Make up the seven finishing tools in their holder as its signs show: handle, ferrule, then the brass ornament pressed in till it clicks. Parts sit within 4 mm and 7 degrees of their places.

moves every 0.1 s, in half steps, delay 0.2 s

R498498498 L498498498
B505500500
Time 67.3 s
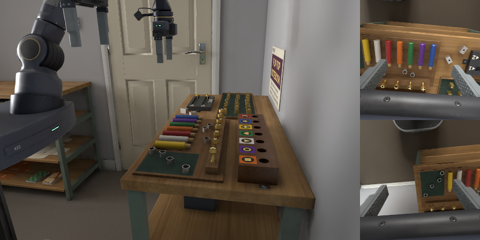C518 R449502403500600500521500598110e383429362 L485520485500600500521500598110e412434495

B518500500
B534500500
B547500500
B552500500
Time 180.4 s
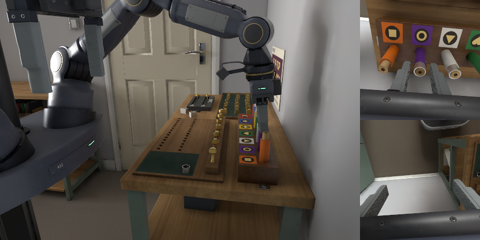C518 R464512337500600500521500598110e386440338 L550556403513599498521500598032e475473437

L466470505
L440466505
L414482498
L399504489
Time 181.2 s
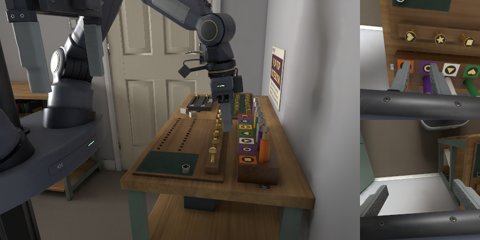C518 R464512337500600500521500598110e386440338 L525555400514599498521499598032e462457439

L411558478
L425560484
L450556488
L476538495
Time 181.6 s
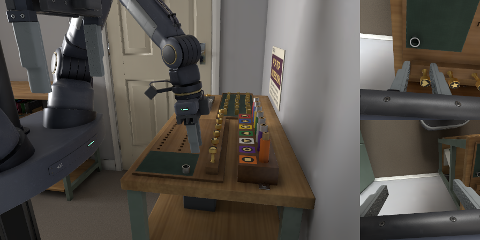C518 R464512337500600500521500598110e387440338 L505567395514599498521499598032e455454434

L490518500
hold
hold
hold
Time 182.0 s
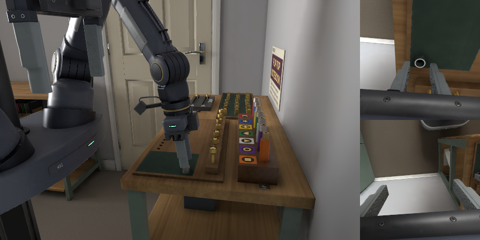C518 R464512336500600500521500598110e387440338 L501574394513599498521499598032e454456429

hold
L498510500
L498524500
L498526502498500498500
L498520502
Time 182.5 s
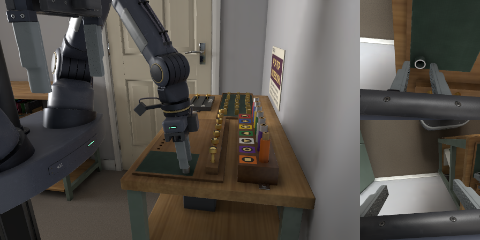C518 R464512337500600500521500598110e387440338 L501575394513599498521499598032e454457429

L498510500
L498502500
hold
L498498502500500500478
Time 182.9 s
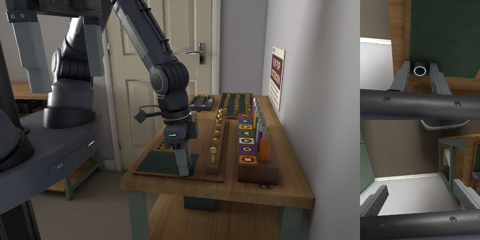C518 R464512336500600500521500598110e387440338 L501579394514599497521500598032e456459427

hold
hold
hold
hold
hold
